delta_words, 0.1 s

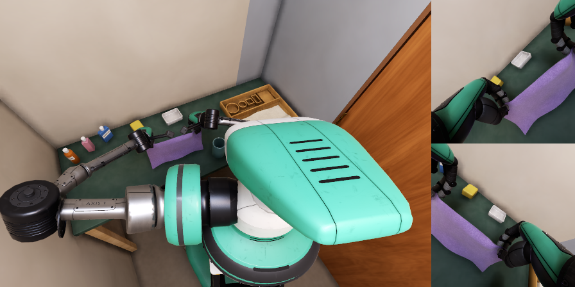R -53 814 570, -1 100 0, -49 -1 87, 2, tips 16 42 123, 24 58 125, 6 58 124, -10 43 56, -22 42 51. L -238 814 491, 0 100 0, 30 0 -95, 1, tips 16 -42 122, 24 -59 125, 6 -57 124, -10 -43 56, -22 -42 51. Base. Camera 940, 4 85 53, 100 -4 0

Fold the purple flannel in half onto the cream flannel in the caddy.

R right 35 up 42 away 26 tipaway 0 close 2t500509497i499494498m500493498r500500500l500500500 L right 35 up 41 away 26 tipaway 0 close 1t500492497i499506498m500504498r499500500l501501500 B500500500
